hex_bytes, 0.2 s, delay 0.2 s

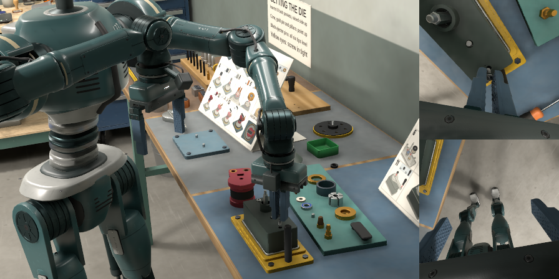R -126 505 1224, 0 100 0, -56 0 -83, 110. L 108 726 1285, 0 100 0, 84 0 -54, 9. Base. Camera 832, -2 39 92, 100 6 0

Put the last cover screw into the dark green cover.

80080080080080080000080080184D800800800FF3800800800
